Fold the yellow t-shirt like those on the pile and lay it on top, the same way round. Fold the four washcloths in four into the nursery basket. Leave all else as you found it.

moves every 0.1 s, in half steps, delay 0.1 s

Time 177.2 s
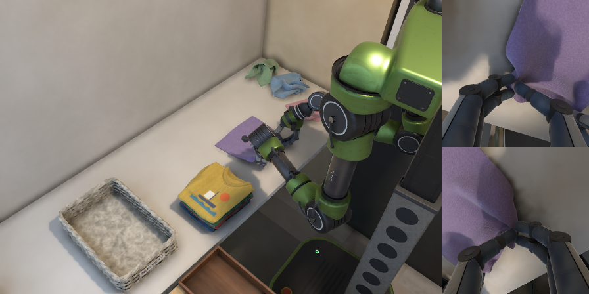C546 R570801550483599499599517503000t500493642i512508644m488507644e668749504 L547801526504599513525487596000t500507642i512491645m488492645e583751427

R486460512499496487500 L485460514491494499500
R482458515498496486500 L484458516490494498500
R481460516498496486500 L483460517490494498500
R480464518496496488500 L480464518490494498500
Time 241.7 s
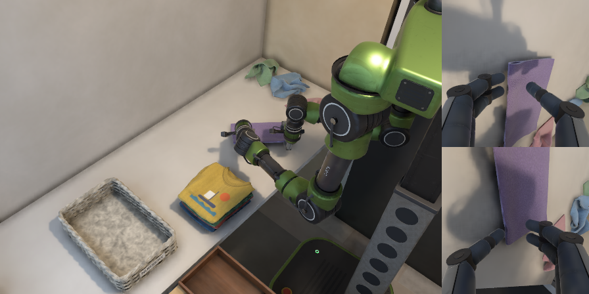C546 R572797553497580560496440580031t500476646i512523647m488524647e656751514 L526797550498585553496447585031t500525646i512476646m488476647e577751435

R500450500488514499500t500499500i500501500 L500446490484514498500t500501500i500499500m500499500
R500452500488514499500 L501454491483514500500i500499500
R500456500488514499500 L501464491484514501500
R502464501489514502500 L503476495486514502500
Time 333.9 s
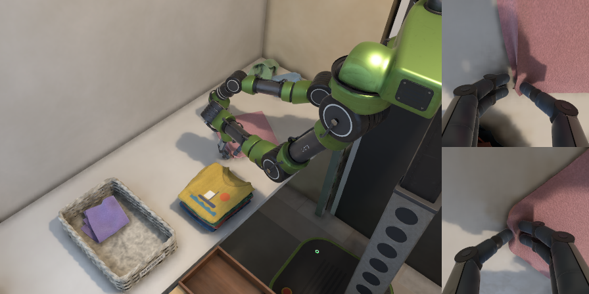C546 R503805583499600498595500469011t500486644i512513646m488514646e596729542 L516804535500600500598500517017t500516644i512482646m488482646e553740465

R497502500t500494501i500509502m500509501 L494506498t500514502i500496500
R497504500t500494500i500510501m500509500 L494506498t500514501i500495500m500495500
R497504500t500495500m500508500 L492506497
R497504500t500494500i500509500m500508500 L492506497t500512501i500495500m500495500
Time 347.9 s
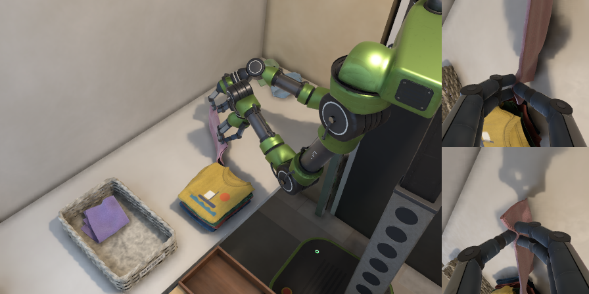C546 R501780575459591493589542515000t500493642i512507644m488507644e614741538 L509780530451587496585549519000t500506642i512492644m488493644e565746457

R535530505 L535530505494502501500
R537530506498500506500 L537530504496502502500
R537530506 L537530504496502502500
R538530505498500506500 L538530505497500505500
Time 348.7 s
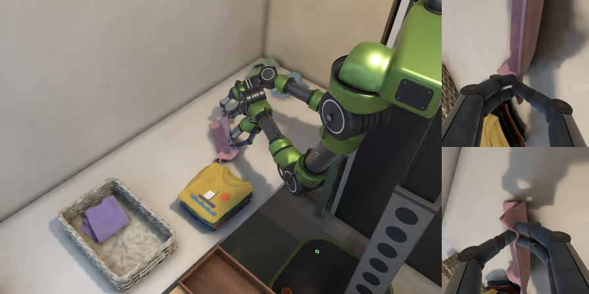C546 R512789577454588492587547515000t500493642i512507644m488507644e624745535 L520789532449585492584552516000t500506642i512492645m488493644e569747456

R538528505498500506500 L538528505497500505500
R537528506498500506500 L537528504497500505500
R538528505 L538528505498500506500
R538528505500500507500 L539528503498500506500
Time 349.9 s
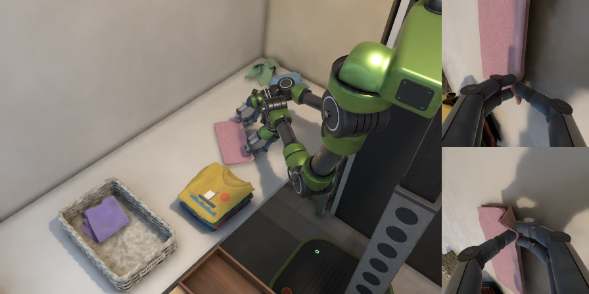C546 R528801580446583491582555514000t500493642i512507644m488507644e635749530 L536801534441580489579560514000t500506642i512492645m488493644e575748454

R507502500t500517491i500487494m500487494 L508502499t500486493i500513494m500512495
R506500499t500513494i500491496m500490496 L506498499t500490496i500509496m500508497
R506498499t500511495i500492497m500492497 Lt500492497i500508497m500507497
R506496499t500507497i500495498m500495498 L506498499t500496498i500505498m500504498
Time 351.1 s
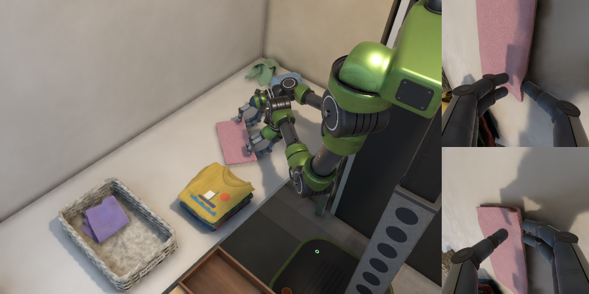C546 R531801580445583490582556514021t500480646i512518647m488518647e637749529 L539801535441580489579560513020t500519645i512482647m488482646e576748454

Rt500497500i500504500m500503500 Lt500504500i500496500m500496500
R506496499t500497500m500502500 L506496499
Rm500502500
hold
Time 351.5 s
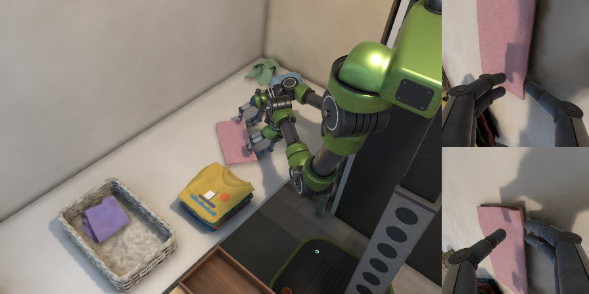C546 R531800580445583490582556514028t500477646i512522647m488522647e637749529 L539801535441580489579560513028t500523645i512478647m488478646e576748454

hold
hold
R503492500 L503492500500498500500
R504482498501500498500 L503482500501496498500
R506468499 L504466501502492494500
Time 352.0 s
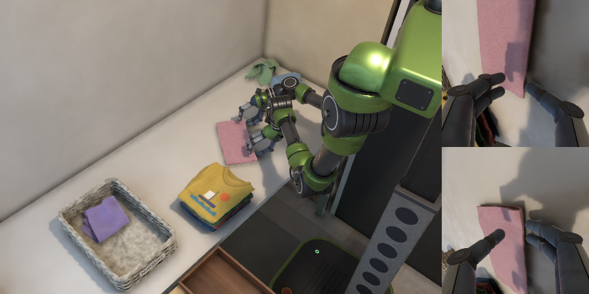C546 R532800580445583490582556514030t500476646i512523647m488523647e637749529 L539800535441580489579560513030t500524645i512477647m488477646e576748454

R506458499501500496500t500499500i500501500m500501500 L506456499503490492500t500501500i500499500m500499500
R507452500502500494500 L506450499502488490500
R508450503501500491500 L504452498502486490500
R510452507501500491500 L500458500504484488500
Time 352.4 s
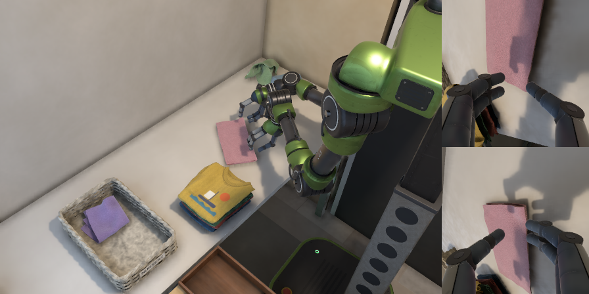C546 R532794581447584491583554514031t500475646i512524647m488524647e638749528 L540794535445582487580557518031t500525646i512476647m488477646e575748455

R512456511502500490500t500499500i500501500 L498464503504482488500t500501500m500499500
R516458519502502490500 L494470505504478488500
R522460525501502488500 L491472509505476486500
R526462533502502487500 L488474511505472486500
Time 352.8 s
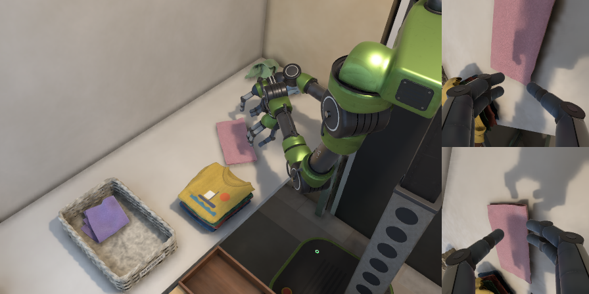C546 R534787583452587492586549515033t500474646i512524647m488524647e638749529 L540788535452586484582551527032t500525646i512476647m488476646e574747457

R530462538502502487500m500501500 L484474513508468486500i500499500m500499500
R535462544503502485500 L481476516508466486500
R537462548503502485500 L479478517509464484500
R540464550502502484500 L477480518509462484500
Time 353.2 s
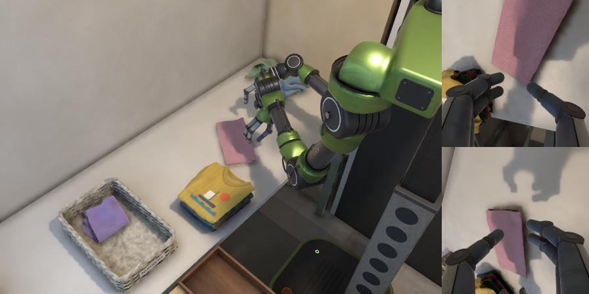C546 R539781589458590493589543514033t500474646i512525647m488525647e636749531 L538784537461590480580544542033t500526646i512475647m488475646e571746460

R541464556502502484500t500499500i500501500 L476482520509460484500t500501500i500499500
R541466556502502484500 L476482520510460485500
R543470557502504484500 L475484522509460487500
R541472556503504485500 L476486520511460488500
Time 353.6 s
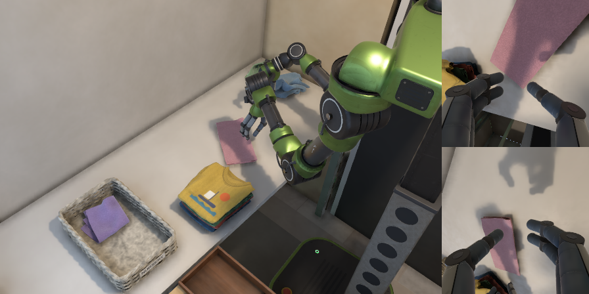C546 R545776597465594495593535514034t500473646i512525647m488525647e634747536 L534782541473594477572535560034t500526646i512475647m488475646e568744464

R542474554503504485500m500501500 L476488520511460488500t500501500m500499500
R541476553503502485500 L477492518511462491500
R539480552503504485500 L477494518513462492500
R536482550500504486500 L480498518513464495500
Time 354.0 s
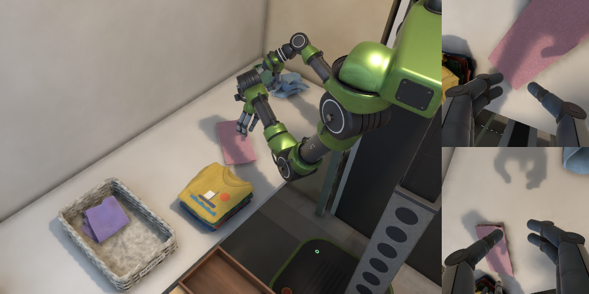C546 R551772606472596497595528512035t500473646i512525647m488526647e632746541 L531780544484596478560527575036t500527646i512474647m488474646e564742466

R536486550500504486500 L480500515513462495500
R536484550500504486500 L480504515513460495500
R538486551503504485500 L479508517515458496500i500499500
R540486555503504485500 L480510518514456498500
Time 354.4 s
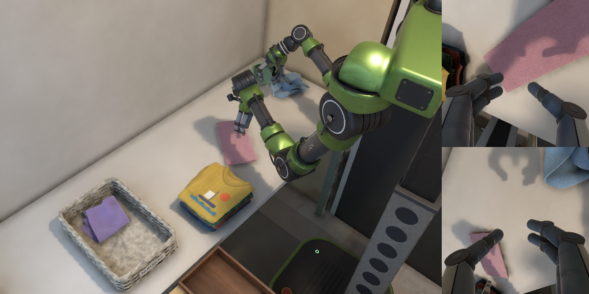C546 R557770614479598497597521510035t500473646i512525647m488526647e631744547 L528780547491598482544520587036t500527646i512474647m488474646e563742466

R540488555502504484500 L479512519514456498500
R540488558502506484500 L479514519514454498500
R540490555502506484500 L479516519514454498500
R538490554502506484500 L480518518514454498500
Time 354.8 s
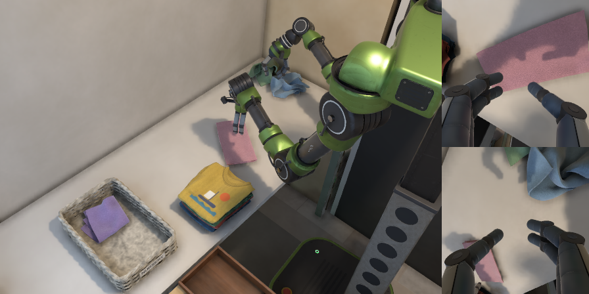C546 R563768623487599499599513508035t500473646i512525647m488526647e629741552 L524782550496599487522513597036t500527646i512474647m488474646e562742465

R536490550502506487500t500499500i500501500 L480516518514456498500m500499500
R534490549502504487500 L481516516513458499500
R531492543501504488500 L484516516513462499500
R527492538501504488500 L486514512510466500500
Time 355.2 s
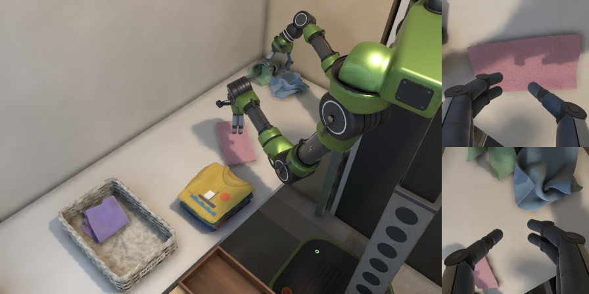C546 R568767631494600500600506505036t500472646i512526647m488526647e628738558 L521785553500600494499506600037t500527646i512474647m488473647e562743464

R524494532 L490512510510472500500
R517494524502502494500 L493510507507478500500
R513498516501502496500 L495506504504486501500
hold
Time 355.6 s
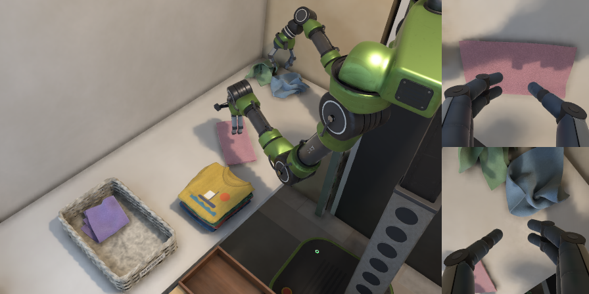C546 R572766636499600500600501504037t500472646i512526647m488526647e627735562 L520787555501600498485502599037t500527646i512474647m488473647e563743464

hold
L500500500500498500500
hold
hold
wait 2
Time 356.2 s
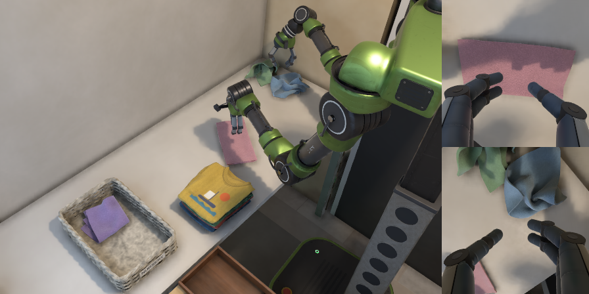C546 R572766637500600500600500503037t500472646i512526647m488526647e627735563 L519787556501600498482502598037t500527646i512474647m488473647e563743464

hold
R502498497
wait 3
L501508498
L500516497
L500528497
L500538497502500501500
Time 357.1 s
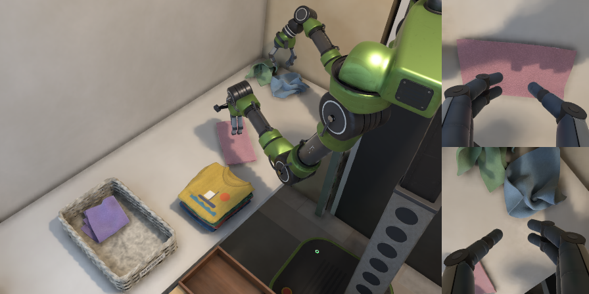C546 R573766637500600500600500503037t500472646i512526647m488526647e627735563 L519788556501600498482502598037t500527646i512474647m488473647e563743464

L500548497
L501552496
L501550496
L500544497
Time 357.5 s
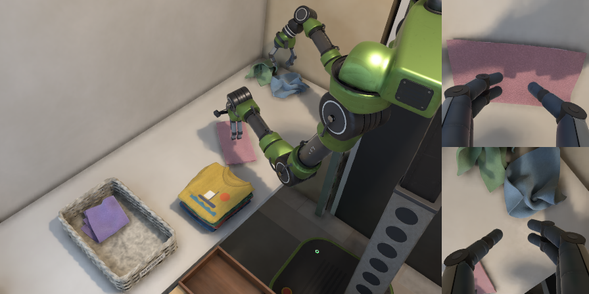C546 R573766637500600500600500503037t500472646i512526647m488526647e627735563 L519795555500600499482501598037t500527646i512473647m488473647e563743463

L501536498
L501530498
L501524498
L501522498
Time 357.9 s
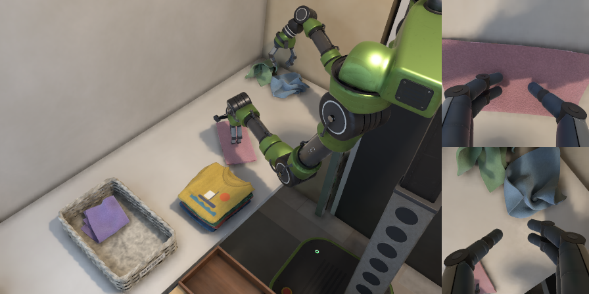C546 R572766637500600500600500503037t500472646i512526647m488526647e627735563 L519801555500600499482501598037t500527646i512474647m488473647e563744463

L501518498
L501514498
L501512498
hold
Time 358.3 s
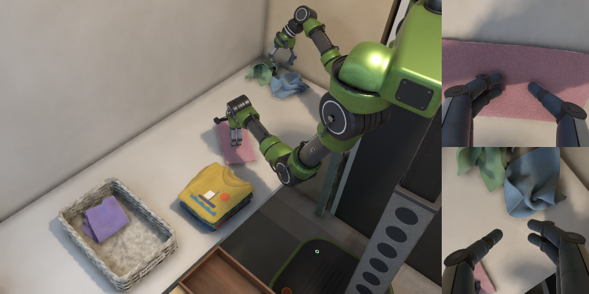C546 R572766637500600500600500503037t500472646i512526647m488526647e627735563 L519803555500600499482501598037t500527646i512473647m488473647e563744463

Lt500501500
L501506498
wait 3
Lt500497499i500503499m500503499
Lt500493498i500506499m500505499
Lt500490498i500507499m500507499
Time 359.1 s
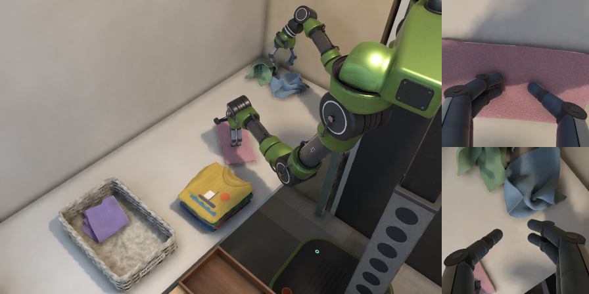C546 R573766637500600500600500503037t500472646i512526647m488526647e627735563 L519804555500600499482501598035t500526645i512474646m488474646e563744463

Lt500490497i500508498m500508498
Lt500488497i500510498m500510498
Lt500492498
Lt500496500i500504500m500504500
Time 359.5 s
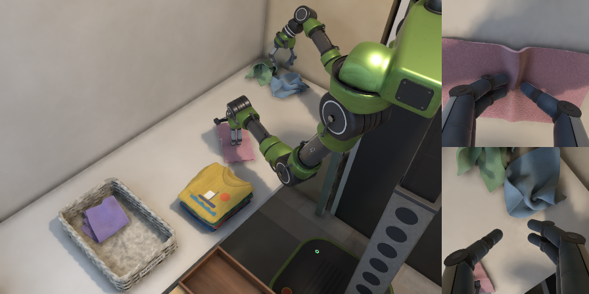C546 R573766637500600500600500503037t500472646i512526647m488526647e627735563 L519804555500600499482501598014t500514642i512483644m488482644e563744463

Lt500500501
Lt500502502i500500501m500500501
Lm500500501
Lt500502501
Lt500501501
Lt500498500i500503500m500503500
Lt500496499i500504499m500504499
Lt500490496i500509497m500509497
Lt500488495i500511497m500511497
Lt500488495i500511497m500511497
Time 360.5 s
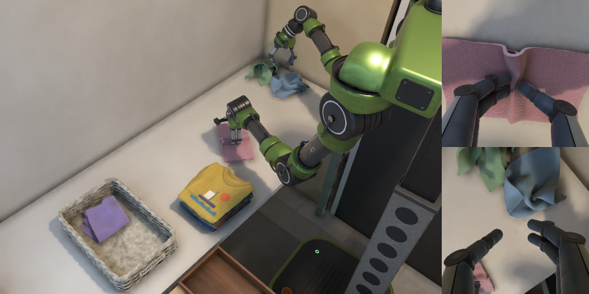C546 R573766637500600500600500503037t500472646i512526647m488526647e627735563 L519804555500600499482501598008t500512643i512487644m488486645e563744463

Lt500486493i500512496m500512496
Lt500484492i500513495m500513495
Lt500481490i500515493m500515493
Lt500480489i500517493m500516493
Lt500478488i500518492m500518492
Lt500477486i500519491m500519491
Li500520491
hold
hold
hold
Lt500476486
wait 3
L500498497
L500492497
L500482497
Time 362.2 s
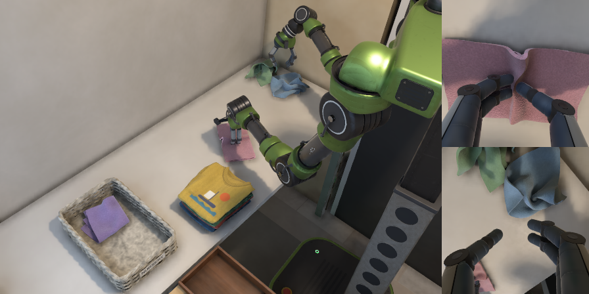C546 R573766637500600500600500503037t500472646i512526647m488526647e627735563 L519804555500600499482501598002t500509642i512489645m488490644e563744463

L500472497
L500460497
L500452497
L500444497i500520490
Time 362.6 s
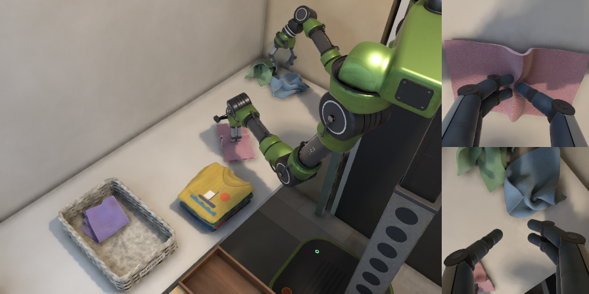C546 R572766637500600500600500503037t500472646i512526647m488526647e627735563 L519800555500600499482501598002t500509642i512489645m488490644e563744462

L498440496
L498438496m500518491
L498436496
L498438496
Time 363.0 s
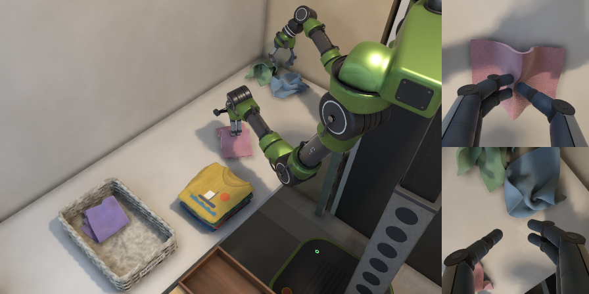C546 R572766637500600500600500503037t500472646i512526647m488526647e627735563 L519791555500600499482501598002t500509642i512489645m488490644e563744462

L496438495
L494440491498500499500
L490442486498498499500
L485442480
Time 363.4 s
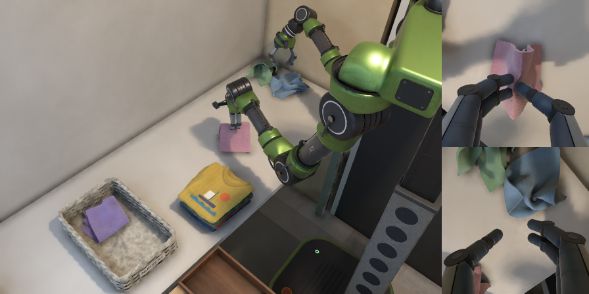C546 R573766637500600500600500503037t500472646i512526647m488526647e627735563 L518781554500600499482501598002t500509642i512489645m488490644e562743463

L478440472498496499500
L471440465497494500500
L466440459496492499500
L460442452496490499500
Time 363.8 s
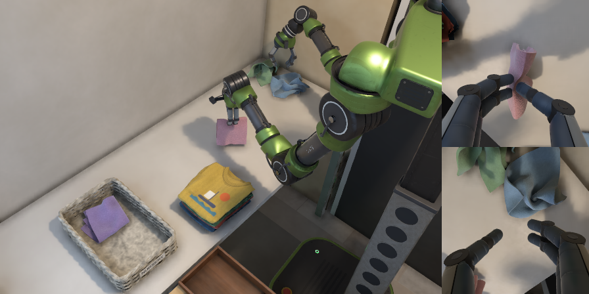C546 R572766637500600500600500503037t500472646i512526647m488526647e627735563 L514772550501600498480502598002t500509642i512489645m488491644e561743464

L457444450496488499500
L455450446496488499500
L453454445496488499500
L449462440498486499500
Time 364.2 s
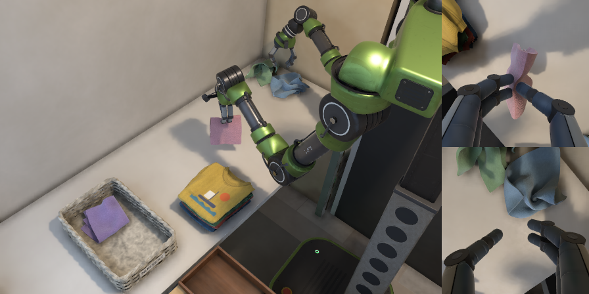C546 R572766637500600500600500503037t500472646i512526647m488526647e627735563 L508764543501600496474504596002t500509642i512489645m488490644e558742463

L446466435498484499500
L440470426497480498500
L434472417496478499500
L428474411496476499500
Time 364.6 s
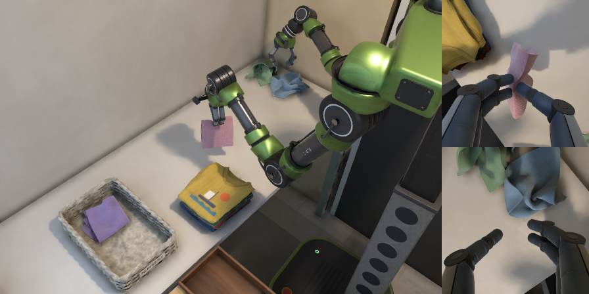C546 R572766637500600500600500503037t500472646i512526647m488526647e627735563 L499759533503600495466505594002t500509642i512489645m488490644e555742461

L426476407496474499500
L431480410496476499500
L437482419497478498500
L450486436498482499500
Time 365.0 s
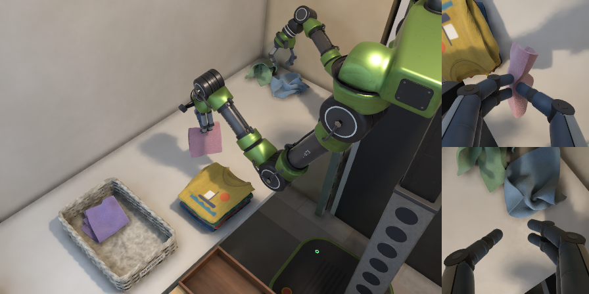C546 R572766637500600500600500503037t500472646i512526647m488526647e627735563 L489755520504600494454507589002t500509642i512489645m488490644e551742458

L463490452498486499500
L477494469
L490496483499494502500
hold
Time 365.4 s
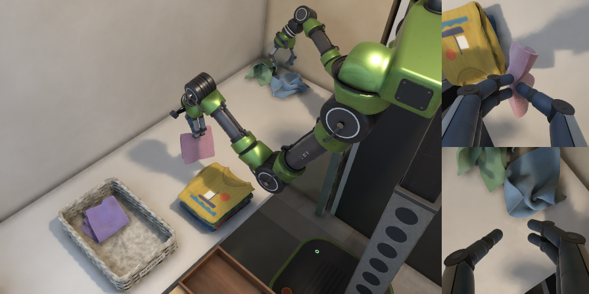C546 R572766637500600500600500503037t500472646i512526647m488526647e627735563 L483754512505600493448508585002t500509642i512489645m488490644e548741456

hold
hold
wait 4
L494500488500498500500
L486498475498496499500
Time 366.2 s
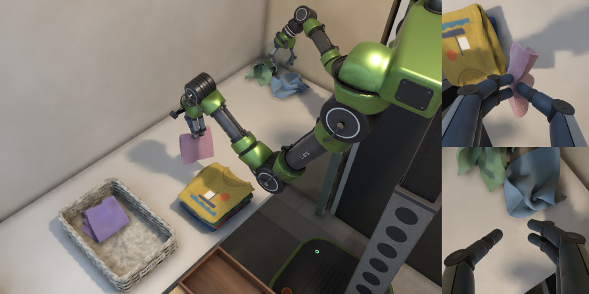C546 R572766637500600500600500503037t500472646i512526647m488526647e627735563 L483754512504600493447508585002t500509642i512489645m488490644e548741456

L471496450498492499500
L459494430498490499500
L445492408497486498500
L437492392497484498500
